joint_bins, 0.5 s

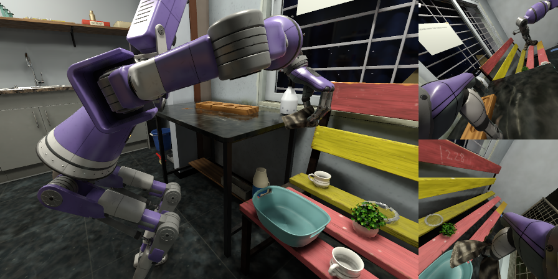R joints 146 38 -95 94 -113 105 -77, 624 -214 422, 0 0 -100, 60 -80 0, 0, tips 15 37 125, 22 51 126, 4 50 125, -12 47 122. L joints 25 60 85 112 107 -108 -17, 319 465 503, 31 -15 -94, -85 40 -34, 88, tips 15 5 125, 21 -98 126, 4 -98 125, -12 -99 122. Torso joints 199. Base. Camera 272 -713 551, 9 94 -33, 99 -11 -3

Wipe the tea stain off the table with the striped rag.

128 128 128 128 128 128 128 1 128 128 128 128 128 128 128 128 128 128 128 128 128 128 128 127 128 128 127 236 128 128 128 128 128 128 128 128 128 128 128 128 128 130 140 139
